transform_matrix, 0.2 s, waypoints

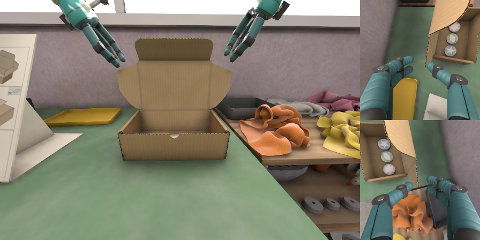R 613 -148 1084, 31 41 -86, 95 -14 27, 27, tips 0 -23 146, 12 21 147, -12 21 147. L 620 182 1068, 27 -47 -84, -96 -18 -20, 26, tips 0 22 146, 12 -21 146, -12 -21 147. Base. Head 0 22. Camera 200 0 1051, 93 0 -37, 0 -100 0
right matrix: 0.008 0.952 0.306 0.613 0.903 -0.138 0.406 -0.148 0.429 0.273 -0.861 1.084; gripper: 0.027; thumb: 0.000 -0.023 0.146; index: 0.012 0.021 0.147; middle: -0.012 0.021 0.147
left matrix: 0.060 -0.961 0.269 0.620 -0.864 -0.184 -0.468 0.182 0.500 -0.204 -0.842 1.068; gripper: 0.026; thumb: 0.000 0.022 0.146; index: 0.012 -0.021 0.146; middle: -0.012 -0.021 0.147
base: 0.000 0.000 0.000
head: -0.001 0.380

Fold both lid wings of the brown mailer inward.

right matrix: 0.021 0.967 0.255 0.621 0.868 -0.144 0.474 -0.148 0.495 0.212 -0.843 1.066; gripper: 0.026; thumb: 0.000 -0.022 0.145
left matrix: 0.060 -0.962 0.268 0.620 -0.864 -0.184 -0.469 0.182 0.500 -0.203 -0.842 1.067
head: 0.002 0.381
